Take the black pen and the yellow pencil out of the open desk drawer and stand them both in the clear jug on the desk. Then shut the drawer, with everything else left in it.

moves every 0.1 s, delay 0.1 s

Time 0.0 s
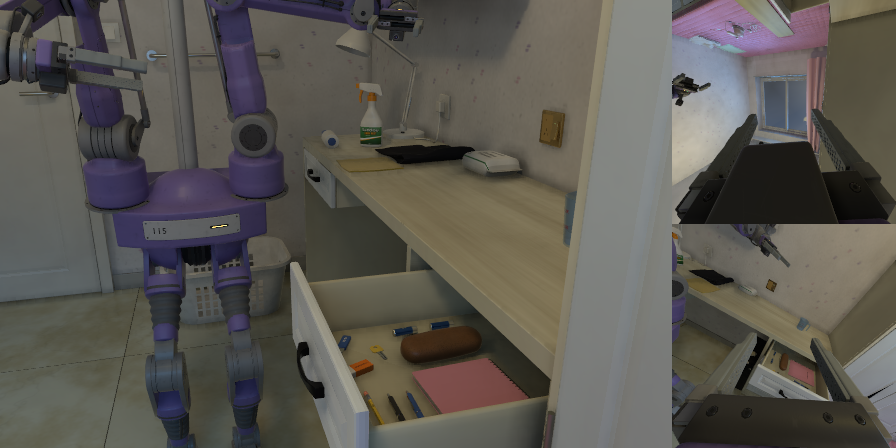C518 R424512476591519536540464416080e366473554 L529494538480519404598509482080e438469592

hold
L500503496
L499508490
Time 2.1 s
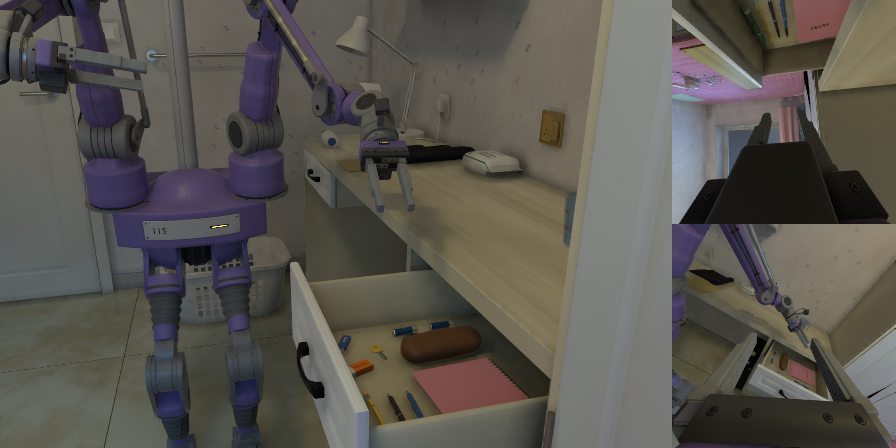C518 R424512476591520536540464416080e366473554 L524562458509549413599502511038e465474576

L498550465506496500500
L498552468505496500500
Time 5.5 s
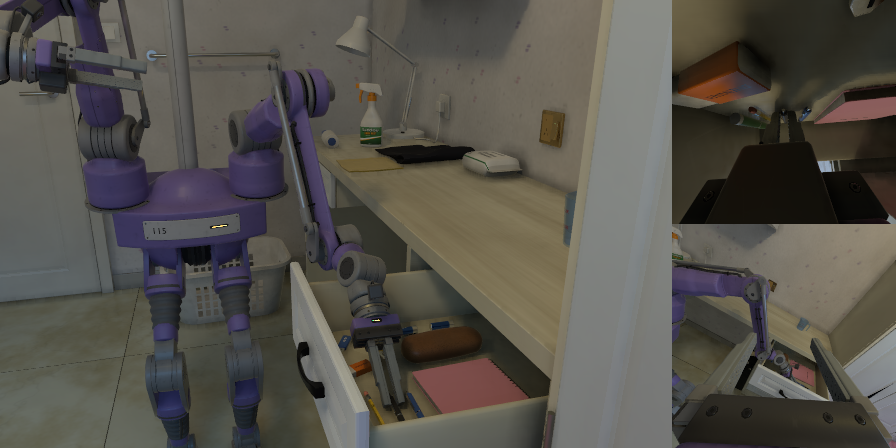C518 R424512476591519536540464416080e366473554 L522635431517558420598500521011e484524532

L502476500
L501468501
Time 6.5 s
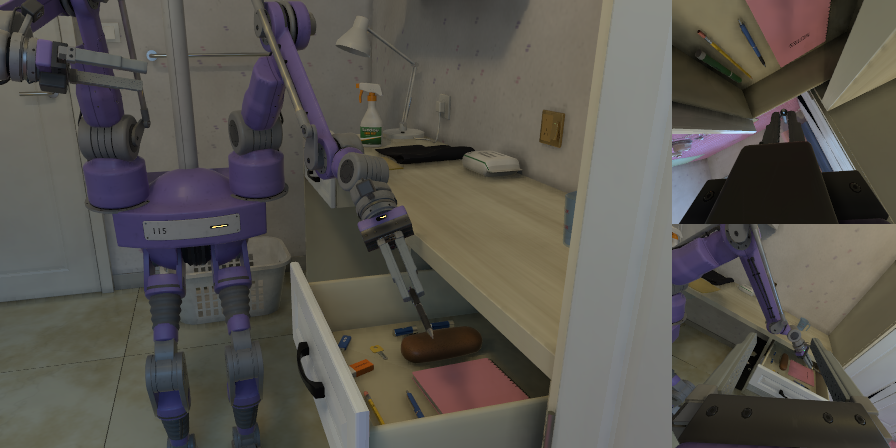C518 R424512476591519536541464416080e366473554 L530588436528558424591460503011e474491551

L520463515514511470500
L522464517515511471500
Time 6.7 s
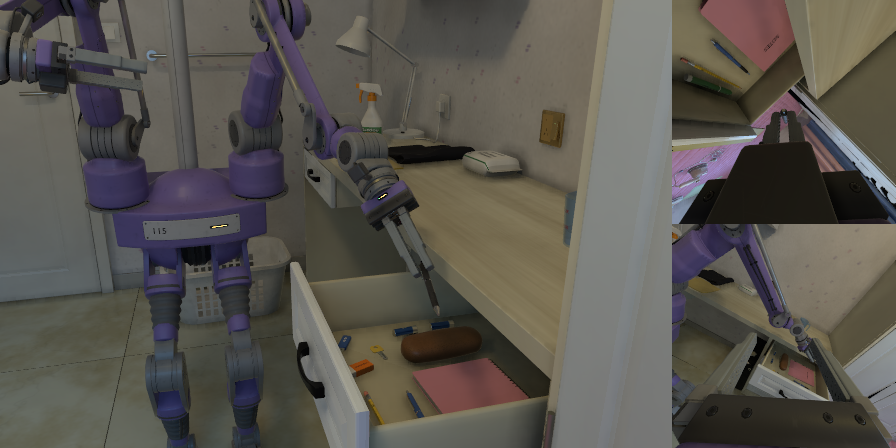C518 R424512476591519536541464416080e366473554 L534579439535559427580440490011e471486556

L523466518516511472500
L525468519517511473500
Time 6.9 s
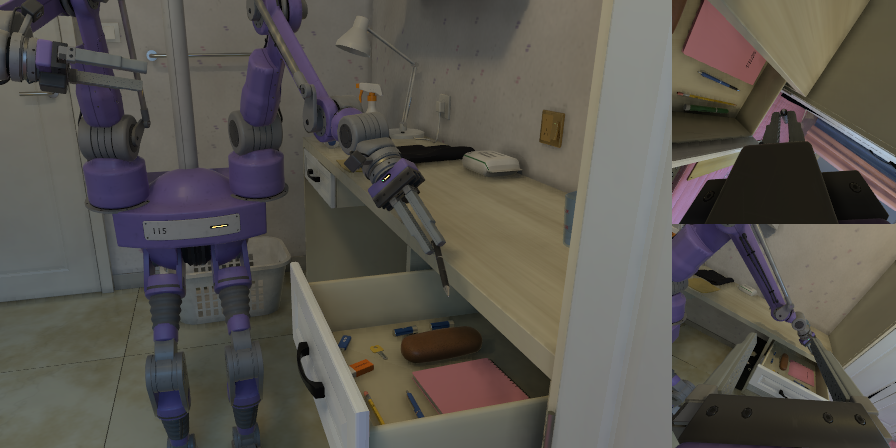C518 R424512476591519536541464416080e366473554 L539571443542559431563427476011e469482560

L527470521519511474500
L528472523521511475500
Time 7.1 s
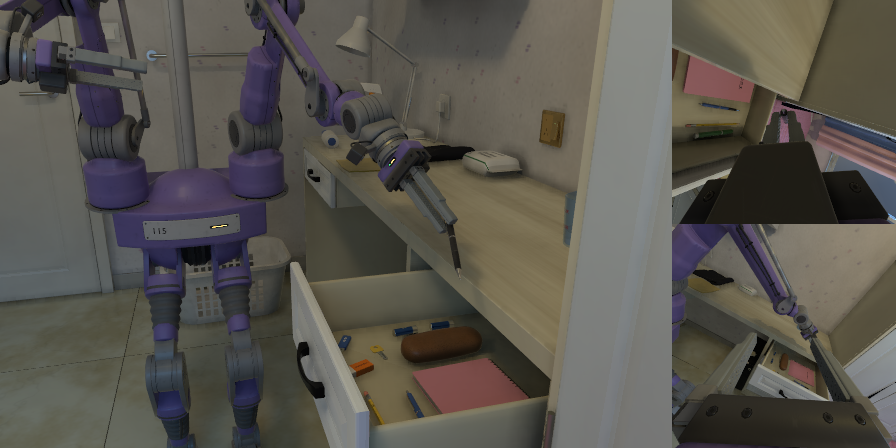C518 R424512476591519536540464416080e366473554 L544564447548559435545420461011e468480564

L528474525522511476500
L530476525522511477500
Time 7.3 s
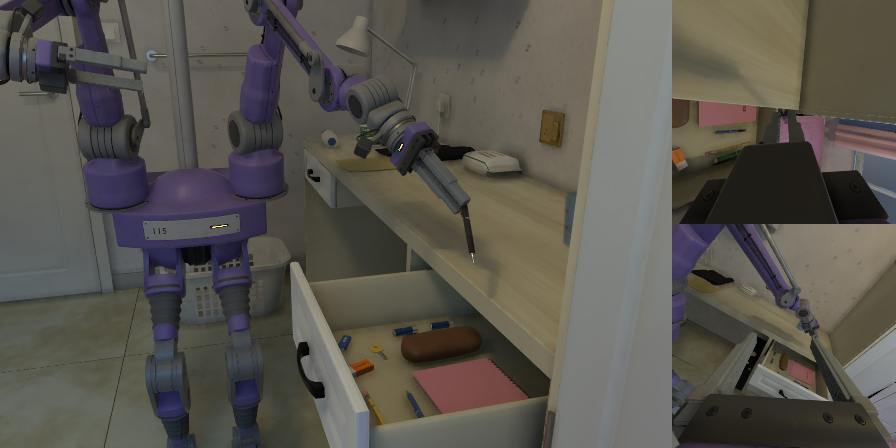C518 R424512476591519536540464416080e366473554 L549560451553559439530420448011e467478568

L531478526523512478500
L532480527525512479500
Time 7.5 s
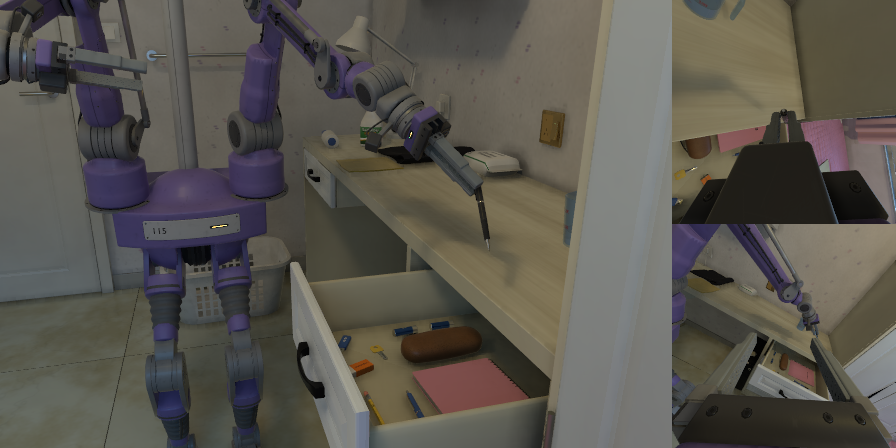C518 R424512476591519536540464416080e366473554 L555554457558559444511426433011e466476570

L532481528526511480500
L532481528527511481500
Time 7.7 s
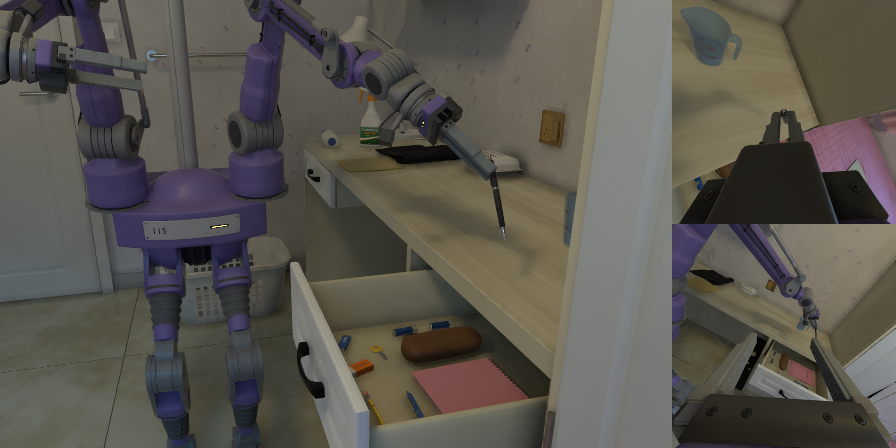C518 R424512476591519536540464416080e366473554 L564549464564560451490444418011e466476572

L534480530527512483500
L538480532527511485500
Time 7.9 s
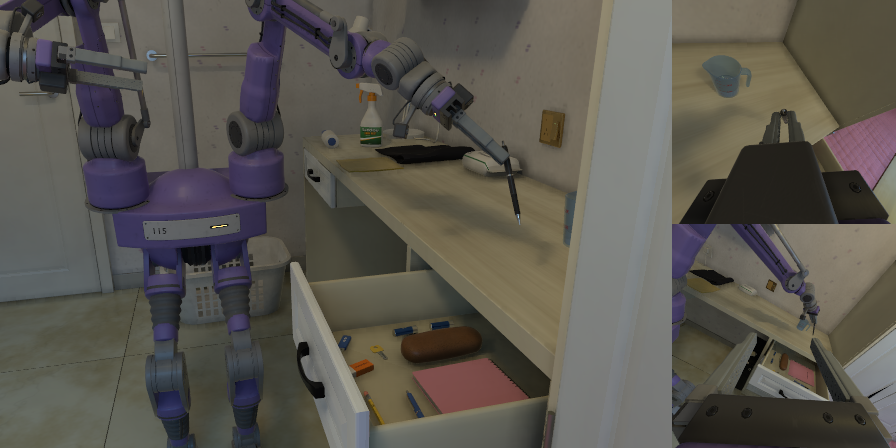C518 R424512476591519536540464416080e366473554 L571544470568560458475464410011e467475573

L542479535523509488500
L543479535517507491500
